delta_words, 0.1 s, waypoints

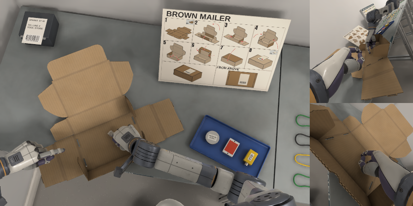R -126 1238 281, -4 100 3, -67 -5 74, 0, tips 32 78 94, 29 110 121, 5 40 64, -10 38 59, -22 37 55. L -373 1161 219, 43 87 25, -75 50 -44, 0, tips 33 -78 95, 29 -109 122, 5 -40 64, -10 -37 59, -22 -37 55. Camera 1245, -1 94 33, 100 1 0

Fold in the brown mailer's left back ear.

R right 4 down 11 tipnear 2 tipright 3t501500500i499489503m500500501r500500500l500499500 L left 49 down 5 away 30 tipnear 1 ccw 6 tipleft 2t500500500i499498499m500500500r500500500l501500500
